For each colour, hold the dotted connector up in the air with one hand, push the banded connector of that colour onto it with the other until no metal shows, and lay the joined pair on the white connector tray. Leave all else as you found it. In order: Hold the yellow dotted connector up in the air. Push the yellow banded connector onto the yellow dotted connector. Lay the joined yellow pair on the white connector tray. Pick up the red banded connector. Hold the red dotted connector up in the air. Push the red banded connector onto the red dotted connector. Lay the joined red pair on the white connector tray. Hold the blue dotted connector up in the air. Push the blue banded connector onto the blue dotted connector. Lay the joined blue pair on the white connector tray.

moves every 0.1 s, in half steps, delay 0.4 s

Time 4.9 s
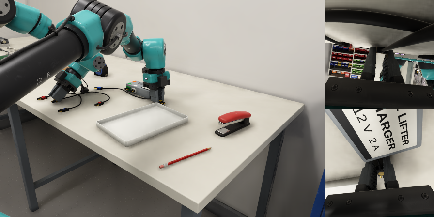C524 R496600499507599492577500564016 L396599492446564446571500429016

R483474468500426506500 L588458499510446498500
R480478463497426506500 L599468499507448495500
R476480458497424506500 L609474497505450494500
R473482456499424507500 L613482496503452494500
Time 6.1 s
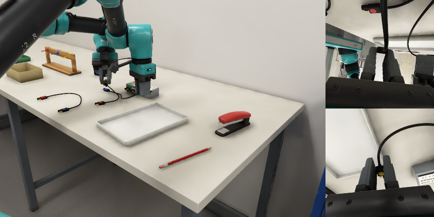C524 R483585477503600500438502579016 L450581489509570429599500513016

R472494474507426501500 L511500491
R474496484507432501500
R477498492508440500500
R479498502507452498500
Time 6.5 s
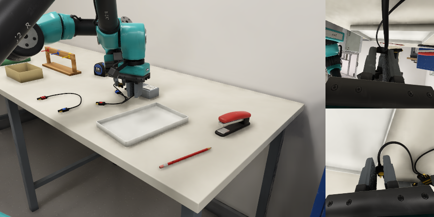C524 R476584468500600503405499531016 L463580483521565427596500528016

R485498508504470498500 L499500499
R489500509503484500500
R495500509501494501500 L500500500
hold
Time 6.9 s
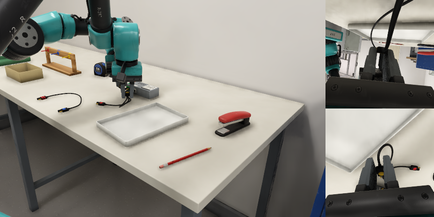C524 R471583465498600509402499483016 L464580482521565427596500528016

R499500501
hold
hold
hold
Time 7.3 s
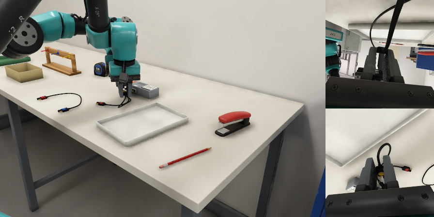C524 R469583467497599510404500472016 L464580482521565427596500528016

L503496497
L504494493
L502494491
L502494491
L504492493
L504494493
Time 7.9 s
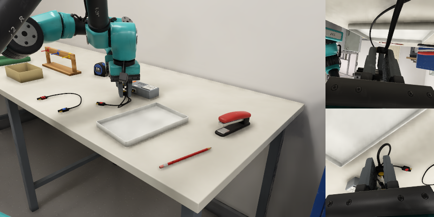C524 R469583467497599510404500472016 L464580482521565427596500528016

L502500491
L501504493
L501504493499500501500
L503504494
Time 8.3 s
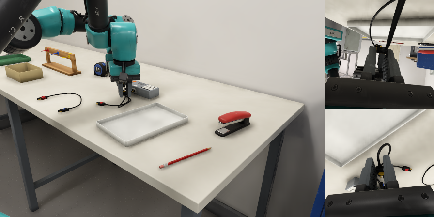C524 R469583467497599510404500472016 L465578480521565427596500528016

L503506494
L501506493
L501504493
L501504493
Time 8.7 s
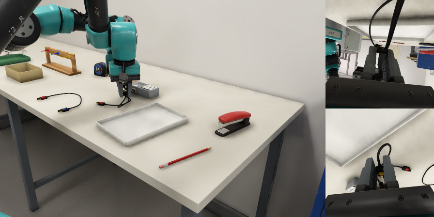C524 R469583467497599510404500472016 L465579478521564427596500528016

L501506493
R500500500 L500500500
hold
hold
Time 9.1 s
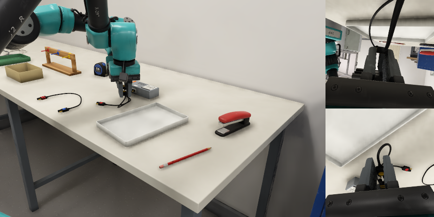C524 R469583467497599510404500472016 L466580477521564426596501528016

hold
hold
hold
hold
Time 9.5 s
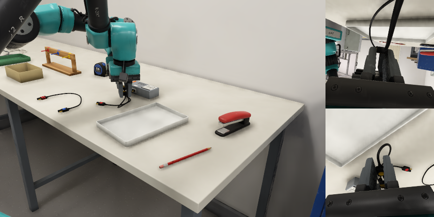C524 R469583467497599510404500472016 L466580477521564426596501528016

L500502500
L500504500
L501506499499500499500
L501504496
L501502493
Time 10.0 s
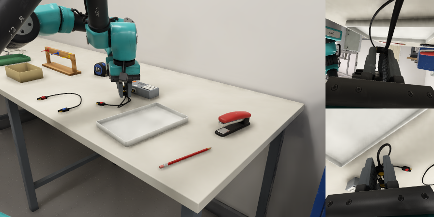C524 R469583467497599510404500472016 L466580476521564426596501528016

L502500491
L504500490
L505500491
hold
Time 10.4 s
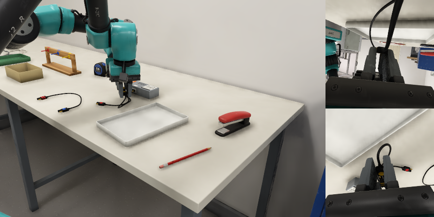C524 R469583466497599510404500472016 L466581476521564426596500528016

L504502493499500499500
hold
hold
L504500490
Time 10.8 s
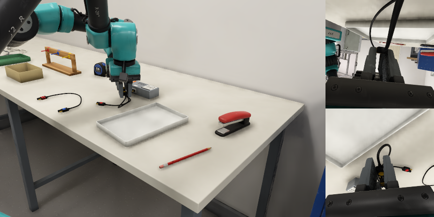C524 R469583466497600509404500472016 L466581475521564426596500528016

L505500486496500499500
L508500483
L508500483496498499500
L506500481496490499500
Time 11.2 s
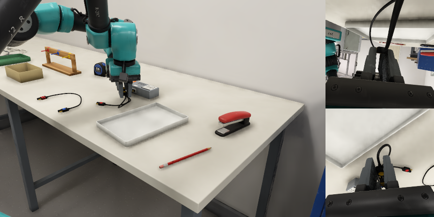C524 R469583466497600509404500472016 L466581475521564427596500528016

L505500480494484497500
L506500481494502497500
L511500483496528499500
L513502482496536499500
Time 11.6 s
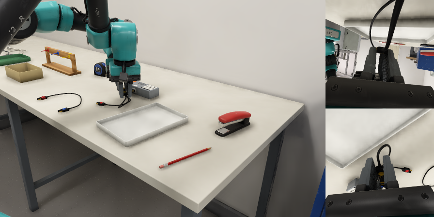C524 R469583466497600509404500472016 L466581474523564427595500530016

L511502483494508497500
L505502483494476497500
L502500483497462497500
L505500483496482499500
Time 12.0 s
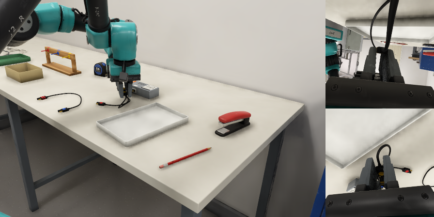C524 R469583465498600508404500473016 L466581474517564425597501523016

L509500484496516499500
L514502485496536499500
L511502483496528499500
L508502483496496499500
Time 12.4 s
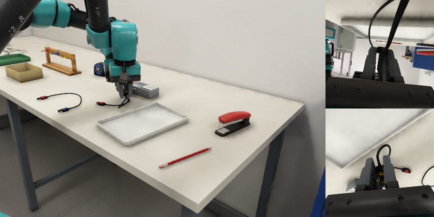C524 R469583465497600509404499471016 L466581473528564428593500536016

L505500483494470497500
L502500483494468497500
L506500484496498499500
L512500484496528499500
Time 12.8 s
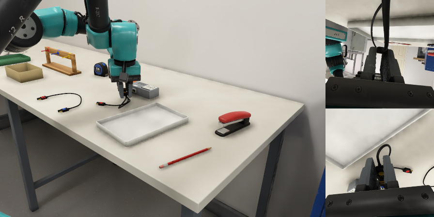C524 R469583465497600508404500473016 L467581473516564425598500521016

L512502484496530499500
L508502483496496499500
L504502484496468499500
L504500484496484499500
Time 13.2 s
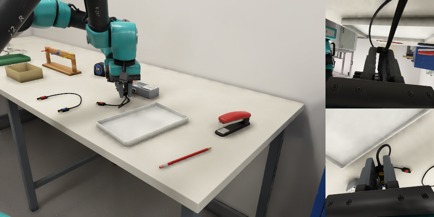C524 R469583465497600508404500472016 L466581473523564426595500530016

L509500484496520499500
L512502484496532499500
L509502484496504499500
L505502483496474499500
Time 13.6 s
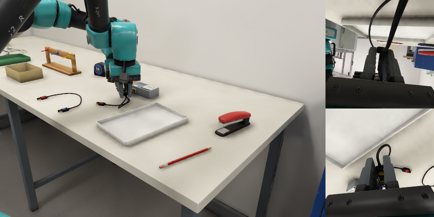C524 R469583465497600509404499471016 L466581473527564428594500535016

L504498484497488497500
L508500486496518499500
L509502484496510499500
L505502483496480499500
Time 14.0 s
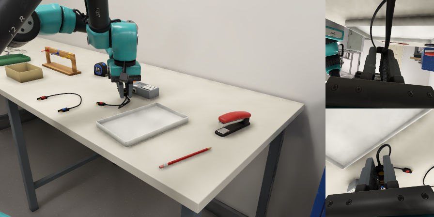C524 R469583465497600508404499473016 L467581472521564426596500527016

L504500484494484497500
L508502486496504499500
L509502484496510499500
L506500484496506499500
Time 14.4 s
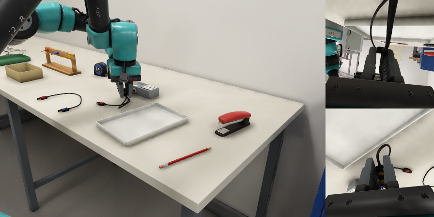C524 R469583465497600508404499473016 L467581472522564426596500528016

hold
hold
L509500484496510499500
L509502484496514499500
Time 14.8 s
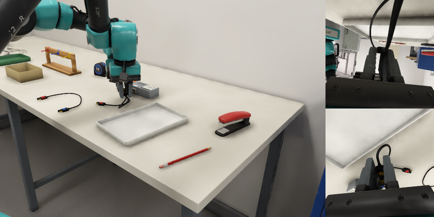C524 R469583465497600508404499473016 L467581472522564426596500529016

L508502483496500499500
L505500483496484499500
L506500484
L507502487496502499500
L507502493499506499500
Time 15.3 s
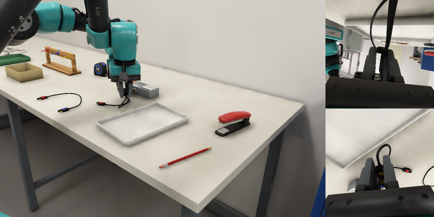C524 R469583465497600508404500473016 L467581472518564425597500524016

L503500497500504500500
L501500501500502500500
L500502506503500500500
L500502506
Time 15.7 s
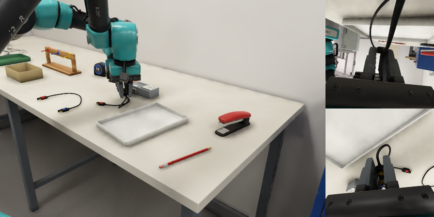C524 R469583465497600508404499472016 L467581472523564426596500530016

L500500506503500500500
hold
hold
L500500500500500500500
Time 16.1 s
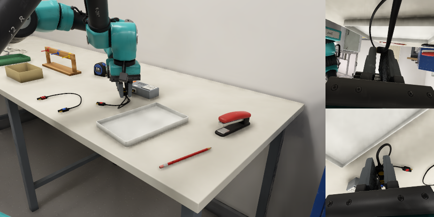C524 R469583467497599510404500473016 L466581473521565427596500528016

hold
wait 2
L500500500
hold
hold
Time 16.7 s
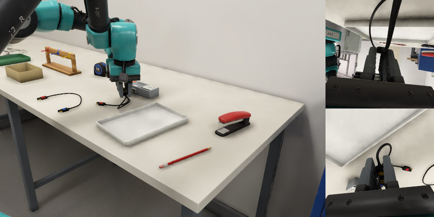C524 R469583467497599510404500473016 L466581473521565427596501528016

hold
L500500500500500500518
hold
hold
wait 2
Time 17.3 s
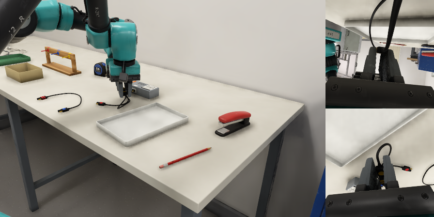C524 R469583467497599510404500472016 L466581473521565427596501528016

L500500503
L500498508
R501500499 L495490514
R506500497500502500500 L485480522500498500500
R517500488500508500500 L471468531500496500500
